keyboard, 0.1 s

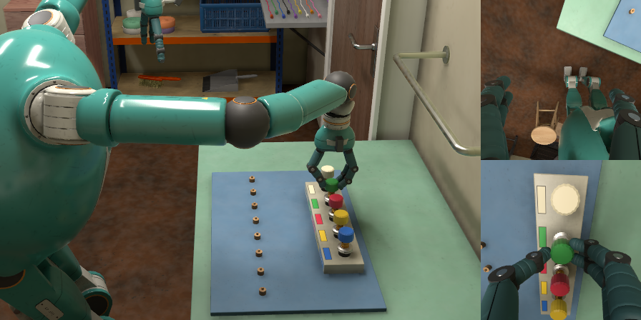R 208 782 1301, -1 100 0, 99 1 13, 22, tips 0 -20 145, 12 19 147, -12 20 146. L -224 567 1619, 0 100 0, 33 0 -94, 126, tips 0 75 145, 12 -74 147, -12 -74 147. Base. Camera 880, 0 49 87, 100 0 0

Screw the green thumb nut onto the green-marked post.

R> w1 e12 x14
